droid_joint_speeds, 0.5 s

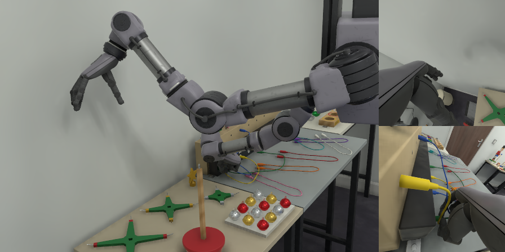R joints 31 -3 42 -33 -94 148, 504 -356 18, 17 -14 -98, -74 -68 -3, 0, tips 13 39 108, 21 52 111, 5 45 64, -12 42 57, -28 40 51. L joints 69 2 73 158 109 -166, 694 237 497, -6 9 -99, -86 -51 0, 96, tips 15 12 123, 26 -105 124, 5 -106 125, -16 -106 122, -40 -102 103. Torso joints 519. Base. Camera 62 1173 806, 35 -88 -34, -94 -34 -6

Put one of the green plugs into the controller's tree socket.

[-0.30, -0.05, 0.61, -0.11, -0.22, -0.19, 0.93, -0.001, -0.029, 0.009, 0.004, 0.035, 0.010, 0.000, -0.002, 0.017, 0.001, -0.002, 0.015, 0.001, -0.004, 0.014, 0.00, 0.00, -0.01, 0.00, 0.00, 0.00, 0.00, 0.000, 0.000, 0.000, 0.000, 0.000, 0.000, 0.000, 0.000, 0.000, 0.000, 0.000, 0.000, 0.000, 0.000, 0.000, 0.000, -0.001, 0.000, -0.001]
